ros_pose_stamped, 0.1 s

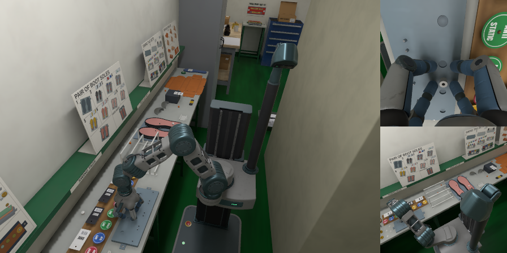R 345 -384 883, -6 0 -100, -69 -72 4, 39, tips 0 -29 157, 29 0 157, 0 29 158, -29 0 157. Base. Camera 967 -11 1855, -81 -15 -56, -21 98 5
pose: {position: {x: 0.3449, y: -0.3835, z: 0.8832}, orientation: {x: 0.928, y: -0.372, z: -0.028, w: 0.011}}
gripper: {position: 0.0395}
thumb: {thumb_x: 0.0000, thumb_y: -0.0293, thumb_z: 0.1575}
index: {index_x: 0.0289, index_y: 0.0000, index_z: 0.1572}
middle: {middle_x: 0.0000, middle_y: 0.0291, middle_z: 0.1576}
ring: {ring_x: -0.0290, ring_y: 0.0000, ring_z: 0.1575}
base: {forward: 0.0000, left: 0.0000, turn_left: 0.000}

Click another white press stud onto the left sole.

pose: {position: {x: 0.3449, y: -0.3836, z: 0.8830}, orientation: {x: 0.928, y: -0.372, z: -0.028, w: 0.011}}
gripper: {position: 0.0258}
thumb: {thumb_x: 0.0000, thumb_y: -0.0229, thumb_z: 0.1574}
index: {index_x: 0.0227, index_y: 0.0000, index_z: 0.1562}
middle: {middle_x: 0.0000, middle_y: 0.0224, middle_z: 0.1566}
ring: {ring_x: -0.0222, ring_y: 0.0000, ring_z: 0.1565}
base: {forward: 0.0001, left: 0.0000, turn_left: 0.000}
